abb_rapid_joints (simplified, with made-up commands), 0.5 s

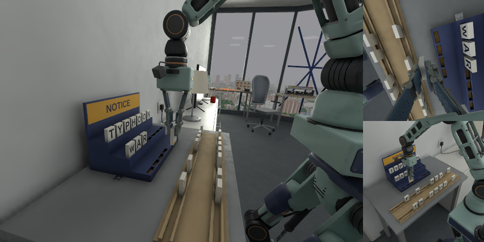R joints -17 30 -10 104 7 48 -85, 505 79 148, -2 1 -100, 100 -2 -2, 11. Torso joints 374. Base. Camera 392 544 312, 18 -94 -28, -98 -21 6
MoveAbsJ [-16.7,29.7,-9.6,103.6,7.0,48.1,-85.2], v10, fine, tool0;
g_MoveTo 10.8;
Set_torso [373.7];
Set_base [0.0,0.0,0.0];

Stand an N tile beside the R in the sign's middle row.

MoveAbsJ [-6.9,39.9,-9.5,81.9,7.5,59.3,-93.1], v300, fine, tool0;
g_MoveTo 0.0;
Set_base [-0.1,0.0,0.0];
